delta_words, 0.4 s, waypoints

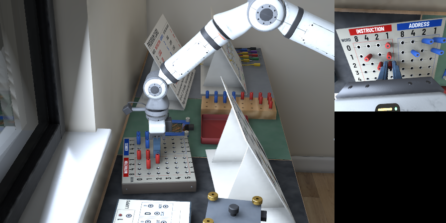R -35 814 1424, -1 100 0, -5 0 100, 12. Base. Camera 880, 0 43 90, 100 0 0

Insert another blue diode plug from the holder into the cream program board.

R down 1 open 15
